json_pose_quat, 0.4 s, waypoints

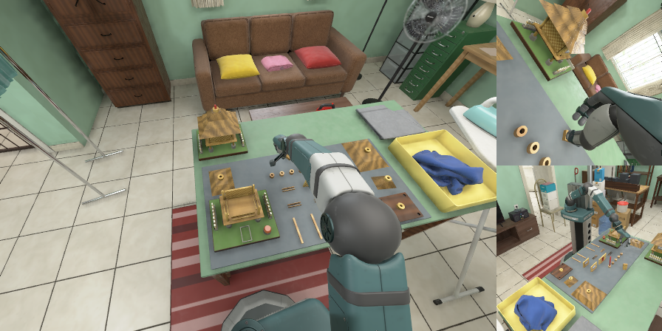R 269 700 151, 24 5 -97, 0 100 6, 21, tips 15 29 124, 22 65 125, 4 65 125. Base. Head 72 54. Camera -37 242 803, 18 55 -81, 95 -32 0
{"arm": {"position": [0.269, 0.700, 0.151], "rotation": [0.121, 0.005, 0.992, 0.028], "gripper": 0.021, "thumb": [0.015, 0.029, 0.124], "index": [0.022, 0.065, 0.125], "middle": [0.004, 0.065, 0.125]}, "base": [0.000, 0.000, 0.000], "head": [1.248, 0.949]}

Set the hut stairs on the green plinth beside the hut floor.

{"arm": {"position": [0.337, 0.743, 0.126], "rotation": [0.280, -0.115, 0.951, 0.065], "gripper": 0.047, "thumb": [0.015, 0.016, 0.124], "index": [0.022, 0.078, 0.125], "middle": [0.004, 0.078, 0.125]}, "base": [0.000, 0.000, 0.001]}
